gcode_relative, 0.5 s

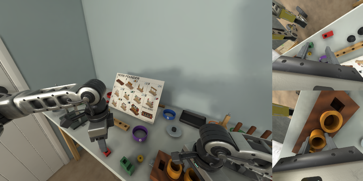R 326 -131 56, 0 0 -100, 87 49 0, 47. L 319 200 152, 0 0 -100, 87 49 0, 55. Base. Camera 128 24 476, 87 23 -44, 26 -97 0

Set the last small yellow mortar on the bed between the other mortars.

T1 G91 G1 X0.1 Y-0.4 Z10.8 A0.0 B0.0 C0.0 S61.9
T2 G91 G1 X6.3 Y19.9 Z2.6
